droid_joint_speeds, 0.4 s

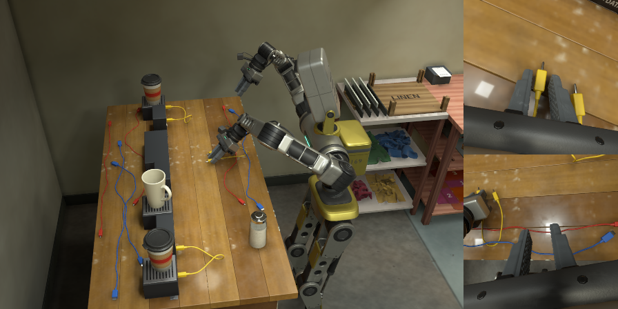R joints 149 78 -96 123 -71 98 39, 343 -299 1301, 57 10 -82, 18 -98 0, 25. L joints 123 -11 -115 88 -99 76 112, 487 -85 1116, 69 15 -71, 21 -98 0, 22. Torso joints 473. Base. Camera 643 1544 2411, -11 -78 -61, -99 14 0

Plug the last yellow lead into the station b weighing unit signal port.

[0.00, 0.00, 0.00, 0.00, 0.00, 0.00, 0.00, 0.77, 0.00, 0.00, 0.00, 0.00, 0.00, 0.00, 0.00, 1.00, 0.000, 0.000, 0.000, 0.000]
